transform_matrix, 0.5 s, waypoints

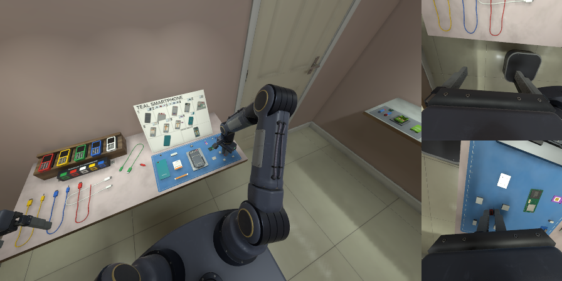R 465 -314 19, 0 0 -100, 93 36 0, 12. L 324 469 225, 0 0 -100, 0 -100 0, 110. Base. Head -24 50. Camera 43 -31 736, 59 -26 -77, -40 -92 0
right matrix: -0.362 0.932 0.001 0.465 0.932 0.362 0.004 -0.314 0.003 0.002 -1.000 0.019; gripper: 0.012
left matrix: 1.000 0.000 -0.002 0.324 0.000 -1.000 -0.001 0.469 -0.002 0.001 -1.000 0.225; gripper: 0.110
base: 0.000 0.000 0.000
head: -0.415 0.870

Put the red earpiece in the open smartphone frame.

right matrix: -0.364 0.931 0.000 0.465 0.931 0.364 0.003 -0.315 0.003 0.001 -1.000 0.014; gripper: 0.007
